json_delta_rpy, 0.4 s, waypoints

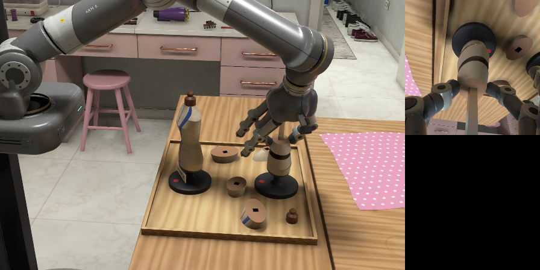R 702 -2 153, -10 39 -92, -97 -26 -1, 37, tips 0 -31 175, 30 94 177, 0 29 177, -30 94 177. Camera 615 -1106 722, -9 88 -46, 99 10 1

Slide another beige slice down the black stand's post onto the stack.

{"arm": {"position": {"x": 0.7, "y": 0.5, "z": -15.5}, "rotation": {"roll": 3.4, "pitch": 0.9, "yaw": 0.0}, "grip": 0.15, "thumb": {"thumb_x": 0.0, "thumb_y": 12.6, "thumb_z": -3.6}, "index": {"index_x": 0.0, "index_y": -0.1, "index_z": 0.1}, "middle": {"middle_x": 0.0, "middle_y": -21.7, "middle_z": -6.6}, "ring": {"ring_x": 0.0, "ring_y": -0.1, "ring_z": 0.1}}}
